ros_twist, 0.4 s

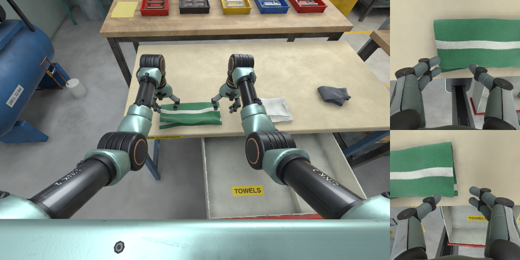R 629 -130 883, -1 11 -99, 0 -99 -11, 53, tips 0 -36 146, 12 35 146, -12 35 147. L 628 131 884, 0 -7 -100, 0 -100 7, 54, tips 0 36 145, 12 -35 146, -12 -35 147. Base. Head 0 58. Camera 125 2 1509, 53 0 -85, 0 -100 0

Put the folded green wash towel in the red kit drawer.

right_twist: {linear: {x: 0.001, y: 0.001, z: 0.000}, angular: {x: 0.00, y: 0.00, z: 0.00}}
right_gripper: {position: 0.054}
right_thumb: {thumb_x: 0.000, thumb_y: 0.000, thumb_z: 0.000}
right_index: {index_x: 0.000, index_y: 0.000, index_z: 0.000}
right_middle: {middle_x: 0.000, middle_y: 0.000, middle_z: 0.000}
left_twist: {linear: {x: 0.001, y: 0.001, z: -0.001}, angular: {x: 0.00, y: 0.00, z: 0.00}}
left_gripper: {position: 0.054}
left_thumb: {thumb_x: 0.000, thumb_y: 0.000, thumb_z: 0.000}
left_index: {index_x: 0.000, index_y: 0.000, index_z: 0.000}
left_middle: {middle_x: 0.000, middle_y: 0.000, middle_z: 0.000}
cmd_vel: {linear: {x: 0.073, y: 0.091}, angular: {z: -0.029}}
head: {pan: 0.00, tilt: 0.00}
